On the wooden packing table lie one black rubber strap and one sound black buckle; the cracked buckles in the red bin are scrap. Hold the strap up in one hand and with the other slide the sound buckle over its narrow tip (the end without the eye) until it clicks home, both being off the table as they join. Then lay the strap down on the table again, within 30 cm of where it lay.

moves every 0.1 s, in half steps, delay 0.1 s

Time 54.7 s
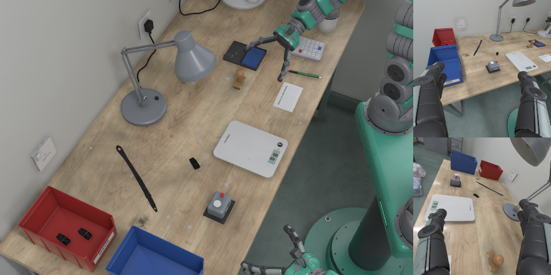C556 R543823547433536435426463556126t500425646i512574647m488574647e641761598 L534811379439541567573499568126t500575645i512426647m488426647e633755341

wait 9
L499500502t500499500i500501500m500501500
L491502507499498497500t500494500i500506500m500506500
L482506515t500488500i500512500m500512500
L466512528498496495500t500488500i500512500m500512500
L451518539495492492500t500490500i500511500m500511500
L436524553492488488500t500493500i500511500m500511500
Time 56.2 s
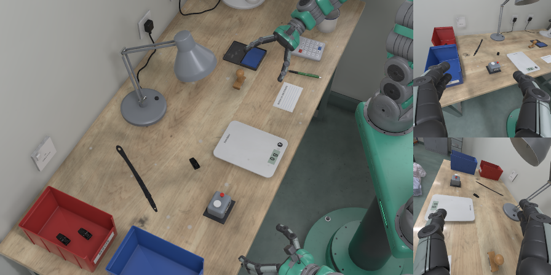C556 R543823547433536435426463556126t500425646i512574647m488574647e641761598 L530812383439543566572498569110t500564646i512437647m488437647e629754343

L422528565492486488500t500495500i500511500m500511500
L414530570490484488500t500495500i500511500m500511500
L413532574490482488500t500494499i500511497m500511497
L413532574490482488500t500493500i500511493m500511493
L410532575490482488500t500492500i500509492m500509492
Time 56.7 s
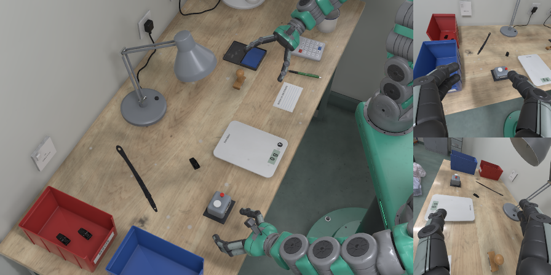C556 R543823547433536435426463556126t500425646i512574647m488574647e641761598 L509820400437556555563496577084t500554646i512453646m488453646e607749358

L408532575489480489500t500491497i500505493m500505493
L410532575491480490500t500491494i500503495m500503495
L410532575491480490500t500491491
L412532576491480490500t500493498i500503498m500503498
L408534575490478492500t500490503i500508498m500508498
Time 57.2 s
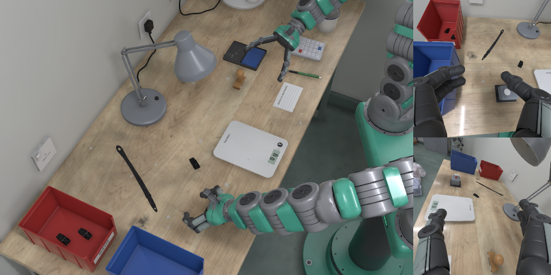C556 R543823547433536435426463556126t500425646i512574647m488574647e641761598 L485829419437567539550496586060t500541640i512464636m488464636e580746386

L409532573489478494500t500500499i500499500m500499500
L410534575489480494500t500499496i500499500m500499500e425532632
L410532575489480496500t500494495i500503499m500503499e430544619
L413536574491480497500t500501496i500498500m500498500e434556608
L417536569493480497500t500503498e437566594
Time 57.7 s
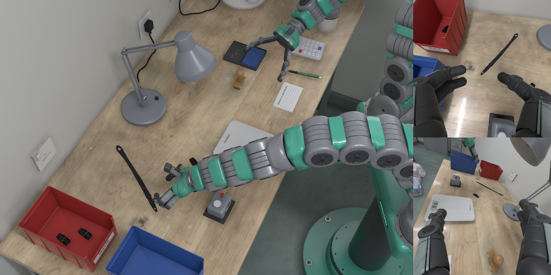C556 R543823547433536435426463556126t500425646i512574647m488574647e641761598 L461838439438575521534501594050t500534637i512467635m488467635e558752422

L423542563493482497500i500496501m500496501
L428544561494486500500
L437550553496488500500
L444552547496490500500
L448550542496490500500
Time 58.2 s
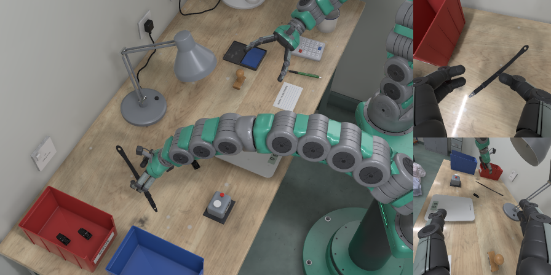C556 R543823547433536435426463556126t500425646i512574647m488574647e641761598 L441849456438578507520507598056t500537635i512464636m488464636e543773440

L449550539497490501500e453582527
L458544533497492501500e462568533
L467536526497494501500e470562529
L477526517497496501500e480550520
L484516513497498501500
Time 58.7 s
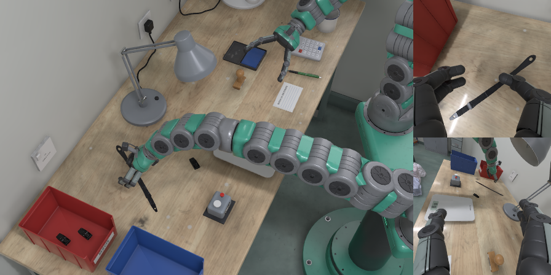C556 R543823547433536435426463556126t500425646i512574647m488574647e641761598 L430861466439579499512510599056t500537635i512464636m488464636e531794446

L492506505
hold
hold
hold
hold
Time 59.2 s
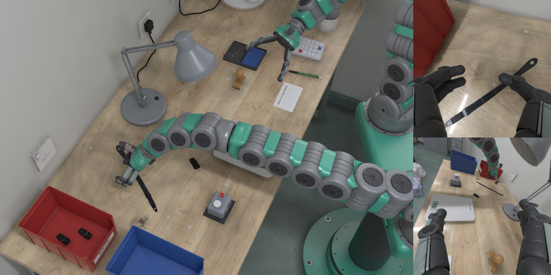C556 R543823547433536435426463556126t500425646i512574647m488574647e641761598 L427863468438579498511511599056t500537635i512464636m488464636e530799448

hold
L501502498
hold
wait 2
L498510499
L497522501
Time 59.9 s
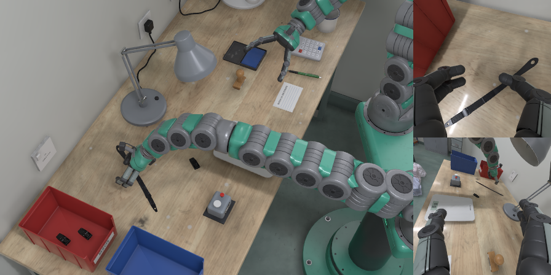C556 R543823547433536435426463556126t500425646i512574647m488574647e641761598 L427864467438579498511511599056t500537635i512464636m488464636e530799448

L496538500
L494550500
L494552500
L496542500
L497530501
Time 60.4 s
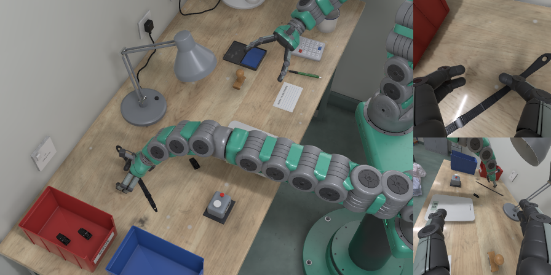C556 R543823547433536435426463556126t500425646i512574647m488574647e641761598 L426874467439579498511511599056t500537635i512464636m488464636e528807448

L499518502502500501500
hold
L500502500
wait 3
L500502500
L500504500
L500506500
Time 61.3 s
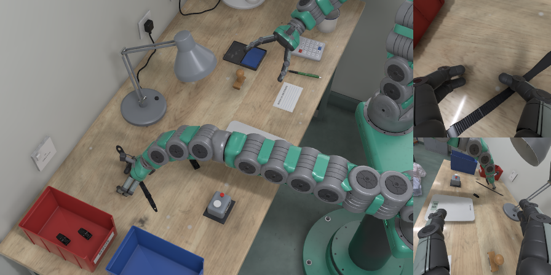C556 R543823547433536435426463556126t500425646i512574647m488574647e641761598 L426879467438579499511510599055t500537635i512464636m488464636e527810448

L501508498t500501500
L501510498
L500500500
hold
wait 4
L503502499
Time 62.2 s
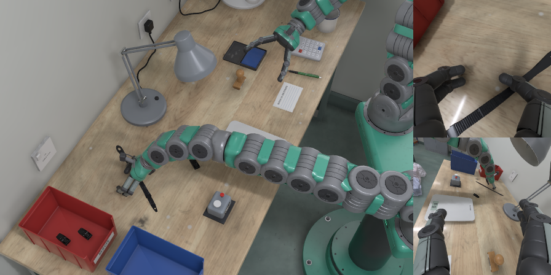C556 R543823547433536435426463556126t500425646i512574647m488574647e641761598 L426879468438579499511510599056t500537635i512464636m488464636e527810448

L509502499498500499500
L519502501499500497500
L532502501500500496500t500501501
L544502502498500493500
L554502503498500493500
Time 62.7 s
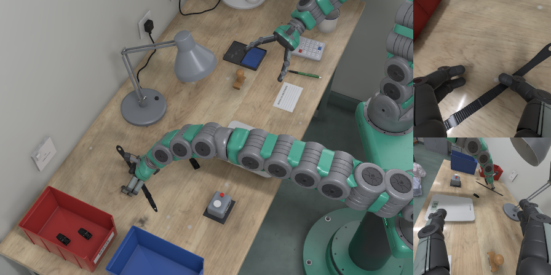C556 R543823547433536435426463556126t500425646i512574647m488574647e641761598 L431879468440580498511510599055t500537634i512464636m488464636e529805449

L561502503498500493500
L563502502499500491500
L563502504499500491500t500502501
L563502504499500491500
L563502504499500491500t500502501
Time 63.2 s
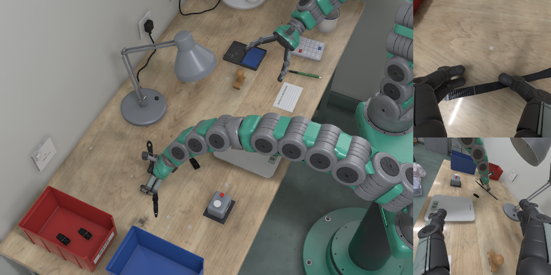C556 R543823547433536435426463556126t500425646i512574647m488574647e641761598 L447879468445583498512510599055t500536635i512464636m488464636e538791453

L561502503499500491500
L561502503499500491500t500502501
L554502503498500493500
L545502504498500493500
L531502503t500502501
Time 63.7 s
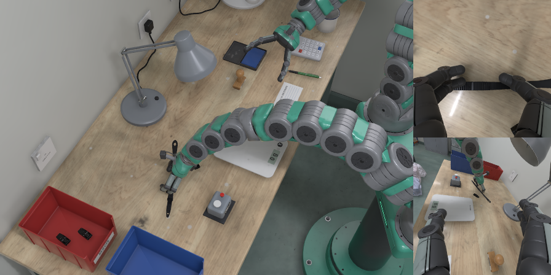C556 R543823547433536435426463556126t500425646i512574647m488574647e641761598 L463879469450586498512509599056t500537635i512464636m488464636e547781457

L518502503
hold
hold
L498502499t500502500
L498502499498502499500
hold
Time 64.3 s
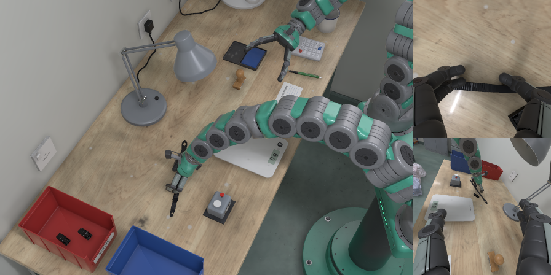C556 R543823547433536435426463556126t500425646i512574647m488574647e641761598 L466879469451587498512509599056t500537635i512464636m488464636e549779458

hold
L498498499t500497498i500504495m500504495
L498492499t500490495i500509495m500510495
L496484499500502500500t500488495i500512496m500512496
L496478500i500510498m500510498
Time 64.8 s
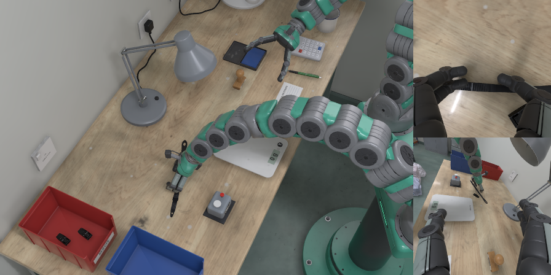C556 R543823547433536435426463556126t500425646i512574647m488574647e641761598 L466878469452587498513509599044t500531631i512470632m488470632e549779458

L498474506502504501500t500495499i500511499m500511499
L501472513503506499500i500511500m500511500
L507476526503508499500t500493500i500505500m500505500
L510480536504510500500t500492500i500505500m500505500
L514484542504512500500t500499499i500502499m500502499
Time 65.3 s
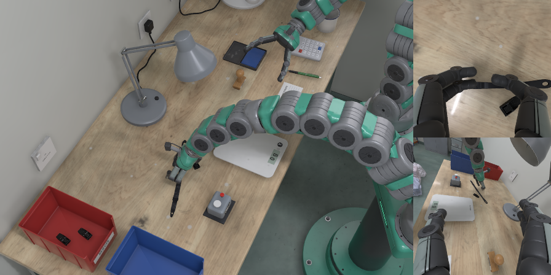C556 R543823547433536435426463556126t500425646i512574647m488574647e641761598 L467871474452588503518507598021t500522630i512484631m488484631e550774458

L518486549506514500500t500495496i500508496m500508496
L519488552506516500500t500498500i500501500m500501500
L517490551506514500500t500496501
L515490546504512501500t500498500i500501500m500501500
L512492536504510501500t500491496i500507497m500507497
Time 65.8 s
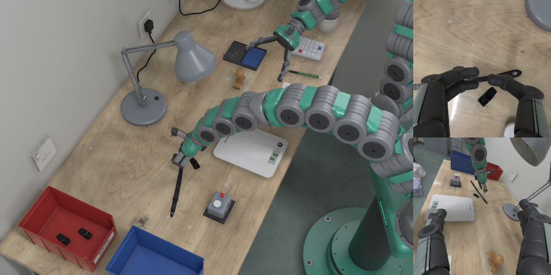C556 R543823547433536435426463556126t500425646i512574647m488574647e641761598 L472868487453587513531502595012t500516629i512487630m488487630e553770461

L508494524t500499501i500499501m500499501
L505496515503504499500
L502498507m500495502
hold
Li500499500
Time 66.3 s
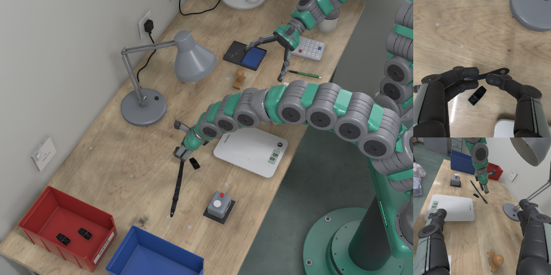C556 R543823547433536435426463556126t500425646i512574647m488574647e641761598 L473867492453587517535500594011t500515630i512486631m488486631e554769462

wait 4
L499498502
hold
hold
hold
L509506499
L518512496
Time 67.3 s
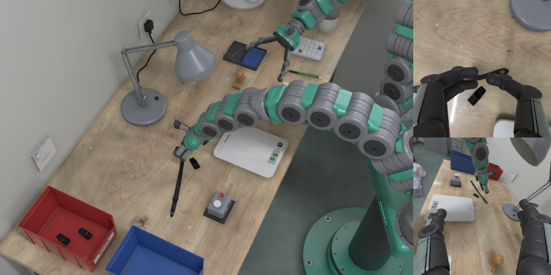C556 R543823547433536435426463556126t500425646i512574647m488574647e641761598 L473867492453587517535500594012t500515630i512486631m488486631e554769462

L530522494500502500500
L537532492
L532534495
L522530498
L511526498
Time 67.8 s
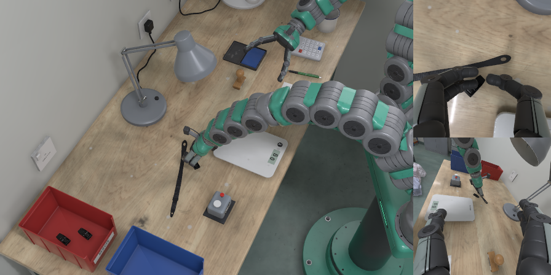C556 R543823547433536435426463556126t500425646i512574647m488574647e641761598 L481874491453587518536500593012t500515630i512486631m488486631e557770462

L503516499
hold
hold
hold
L499502502
L499504502
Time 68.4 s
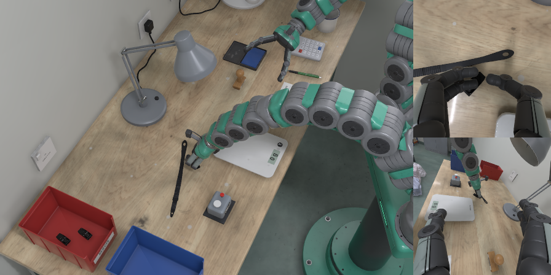C556 R543823547433536435426463556126t500425646i512574647m488574647e641761598 L482877490454587518536500593012t500515630i512486631m488486631e557772463

L500504500
L501506498
L500506500
L500506500
L500506500
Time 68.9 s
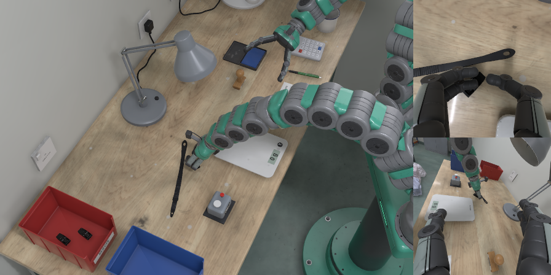C556 R543823547433536435426463556126t500425646i512574647m488574647e641761598 L482878490453587518536500593012t500515630i512486631m488486630e556773463

L500508500
L500508500
L500498500m500499502
hold
Lm500499501
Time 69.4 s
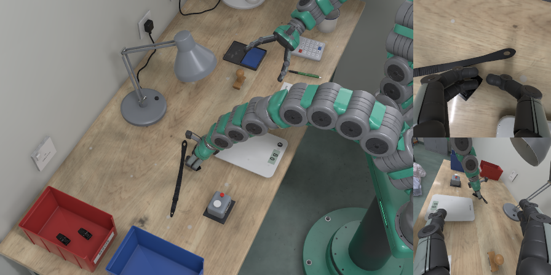C556 R543823547433536435426463556126t500425646i512574647m488574647e641761598 L482878490453587517536500593012t500515630i512486631m488486631e556773463

hold
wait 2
L501500496
L503502491
L507504481
L510506472
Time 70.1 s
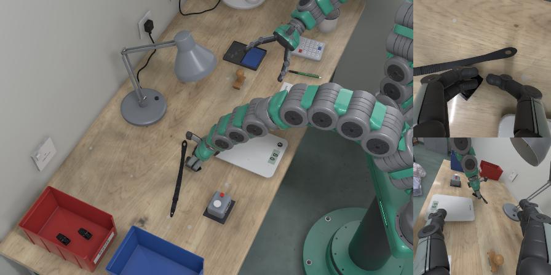C556 R543823547433536435426463556126t500425646i512574647m488574647e641761598 L482878489453587518536500593012t500515630i512486631m488486631e556773462

L515506461
L518504451502500501500
L520506452
L518506458
L513506464
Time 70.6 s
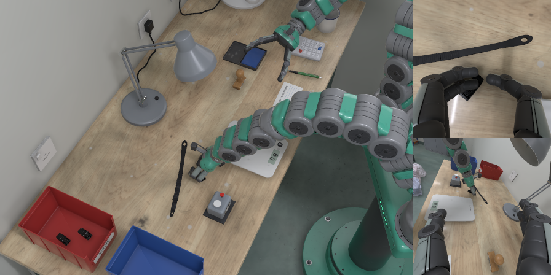C556 R543823547433536435426463556126t500425646i512574647m488574647e641761598 L486879478452586518536500593012t500515630i512486631m488487630e557770453

L509504476
L507504486
hold
hold
Lm500498502
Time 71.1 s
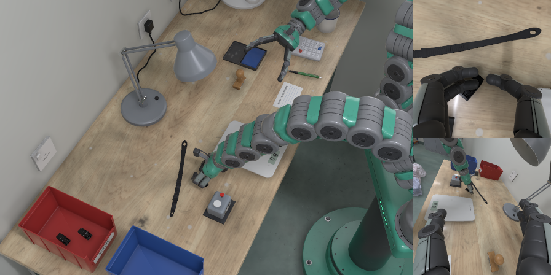C556 R543823547433536435426463556126t500425646i512574647m488574647e641761598 L488879474453586518536500593012t500515630i512486631m488487630e558769449

hold
L500500500t500505500i500494500m500492502
L500494500t500509500i500491500m500487501
L498484499500500500500m500486501
L500470500498502499500m500495500
L501462498493506495500m500500499
L502462494488510491500m500503499
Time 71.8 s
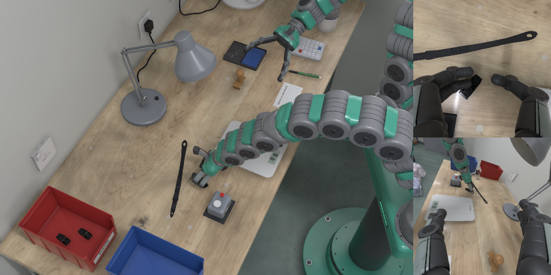C556 R543823547433536435426463556126t500425646i512574647m488574647e641761598 L488875474453586518537501593030t500523630i512478631m488474632e559766449

L500468494482518485500
L500476494476526478500
L501488492469534474500
L500498489467540468500
L502502488467542462500
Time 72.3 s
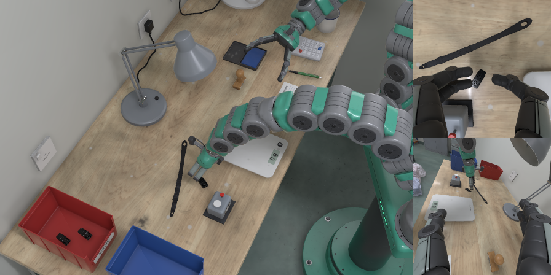C556 R543823547433536435426463556126t500425646i512574647m488574647e641761598 L489868472470595508555510583030t500524630i512477631m488477631e557762452

L502506488470544461500
L502504488475540465500
L502508490480534467500
L500504494486526475500
L501506496492516482500
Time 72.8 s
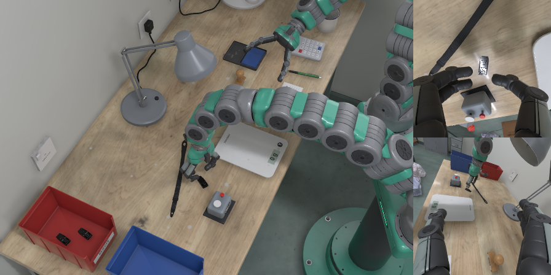C556 R543823547433536435426463556126t500425646i512574647m488574647e641761598 L490868468501599489584505554030t500524630i512477631m488477631e544772458

L501502498495508490500
hold
L500500500500502500500
L500500500
hold
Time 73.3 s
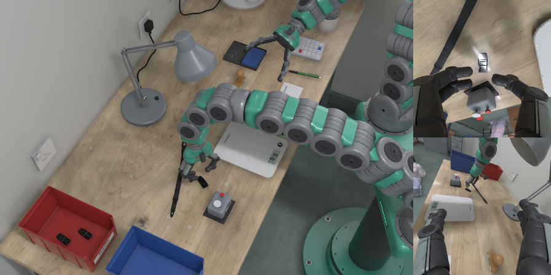C556 R543823547433536435426463556126t500425646i512574647m488574647e641761598 L490869468508598484589500546030t500524630i512477631m488477631e540777460

hold
hold
L501510498500498500500
L500520496500496500500
L500530494500494500500
L500538494500492500500
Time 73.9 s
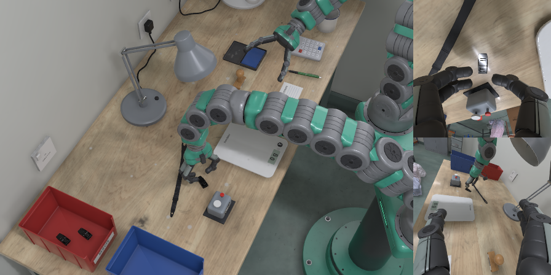C556 R543823547433536435426463556126t500425646i512574647m488574647e641761598 L491871467509598485588500548030t500524630i512477631m488477631e540778459

L500538496
L499532497
L501522498
L503514499
hold
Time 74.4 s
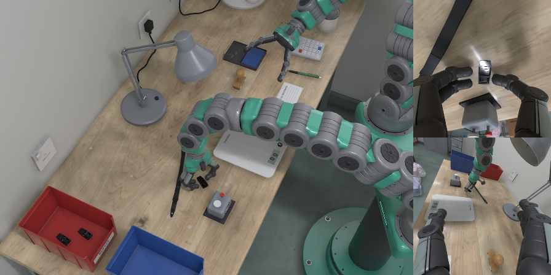C556 R543823547433536435426463556126t500425646i512574647m488574647e641761598 L490880466509598485586500551030t500524630i512477631m488477631e538783459

L500502500
hold
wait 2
L500504500
L500506500
L500506500
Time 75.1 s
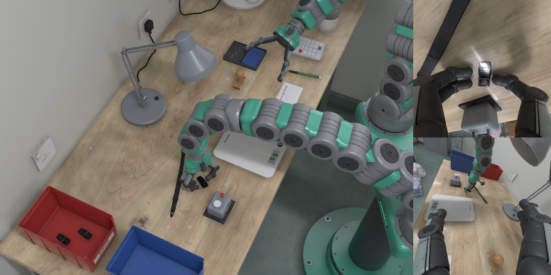C556 R543823547433536435426463556126t500425646i512574647m488574647e641761598 L491881466509598485586500551030t500524630i512477630m488477631e538784459

L502508501
L502510501
L500500500i500499502
hold
Li500499502
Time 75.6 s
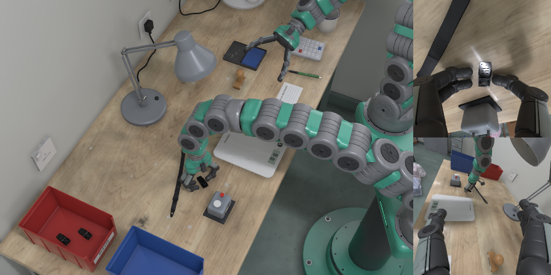C556 R543823547433536435426463556126t500425646i512574647m488574647e641761598 L490881466509598485586500551030t500524630i512477630m488477631e538784459

Li500499502
hold
L502502501
L504502501i500500501
L506502500t500498499i500502500m500502499
L509502499t500496498i500503499m500503499
L506502500t500495498i500504499m500504499
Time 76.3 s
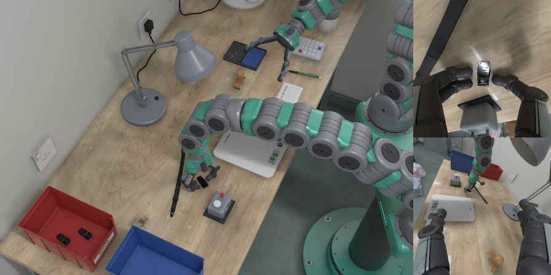C556 R543823547433536435426463556126t500425646i512574647m488574647e641761598 L491881466509598485586500551028t500523629i512478630m488478630e538783459

L502502501t500496498i500504499m500504499
Lt500497499
Lt500498500
Lt500498500i500502500m500502500
Lt500497500i500502500m500503500
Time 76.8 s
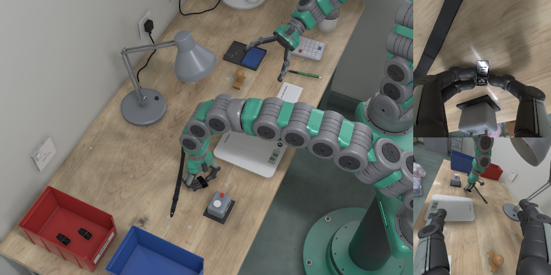C556 R543823547433536435426463556126t500425646i512574647m488574647e641761598 L492881466509598485586500551019t500518628i512482629m488482629e539783459

Li500503500
hold
Lt500499500i500502500
hold
Lt500498500
Rt500501500i500499500m500499500
Rt500506500i500494500m500494500 L500500500
Rt500512500i500488500m500488500 L500498500
R500500494504498501500t500511500i500489500m500489500 L500492500500498500500
R497500486511496504500t500509499i500490499m500490499 L500488500i500503499m500502500
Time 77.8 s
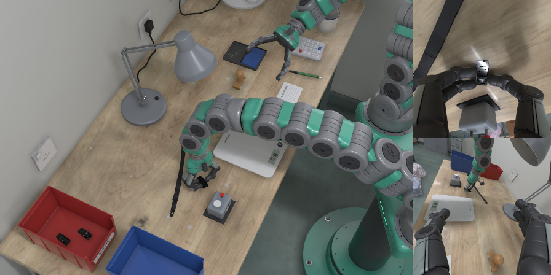C556 R543823547433536435426462555113t500434646i512564647m488564647e641761598 L492881466509598485586500551016t500517629i512483630m488484630e539783459

R495498473522494508500t500507500i500490500m500490500 L501478498499498502500t500498499
R492498459534490511500t500506500i500489500m500489500 L502466494500494504500t500497499i500503499m500503499
R489498443546484515500t500506500i500488500m500488500 L502454488504488508500i500504499
R488496429556478517500t500507500i500489500m500489500 L504446484505484510500t500496498
R488498423559474518500t500507500i500489500m500489500 L505436481503480514500m500504499
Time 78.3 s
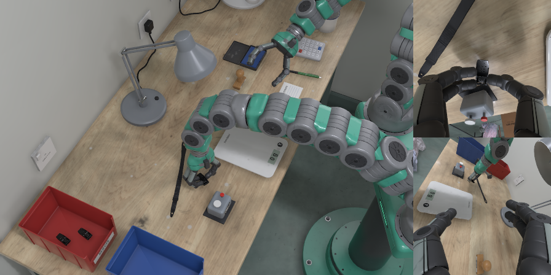C556 R541823536436549441426442533086t500445646i512548647m488548647e638755590 L492872464506599487582503557015t500516629i512484630m488484630e542776457

R488496423558472517500t500508500i500488500m500488500 L508430478505476515500t500495498i500505498
R487498425555472514500t500508500i500488500m500488500 L508434478505474515500
R487498431553472511500t500509500i500488500m500488500 L506432479507476515500m500504498
R489498432550470510500t500509500i500488500m500488500 L508438478506476513500
R488500434546468509500t500509500i500493500m500493500 L507438477508476514500
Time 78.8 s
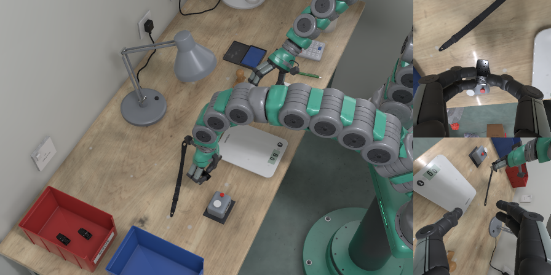C556 R538823516443569455432430478057t500457646i512531647m488531647e626737566 L494854459494600492567510573015t500516629i512484631m488484631e552759450

R488498434546468509500t500512500i500494500m500494500 L505444474508474514500
R487498431547466507500t500512500i500496500m500496500 L506446468508472512500
R487498427550462504500t500512500 L506448460508468512500
R484498423551456502500t500507498i500493498m500493498 L506456451508464512500
R475502423551452502500t500502500i500499500m500499500 L505462440508458512500
